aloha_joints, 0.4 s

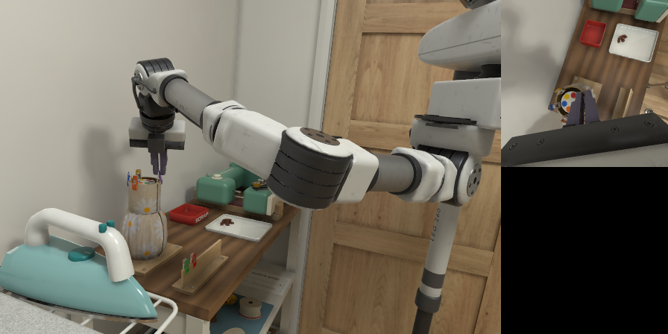R joints -40 94 74 86 73 84 33, 813 -128 219, 7 -45 -89, -99 -14 -1, 5. Torso joints 620. Camera 618 629 401, -2 -98 -21, -100 0 7
[-0.691, 1.638, 1.285, 1.505, 1.270, 1.460, 0.575, 0.04, 0.620]

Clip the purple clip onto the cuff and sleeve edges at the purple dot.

[-0.694, 1.628, 1.294, 1.511, 1.277, 1.452, 0.576, 0.14, 0.620]
